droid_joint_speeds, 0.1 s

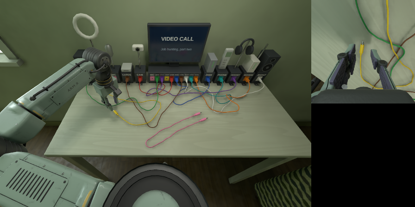R joints -80 93 84 109 -92 -95 -81, 657 214 72, 3 4 -100, 79 -62 0, 34. Torso joints 605. Base. Head 0 50. Camera 233 0 570, 65 0 -76, 0 -100 0

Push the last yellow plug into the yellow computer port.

[-0.12, -0.19, 0.17, 0.30, 0.22, 0.12, 0.41, 0.81, 0.001, 0.000, 0.000, 0.00, 0.00, 0.00]
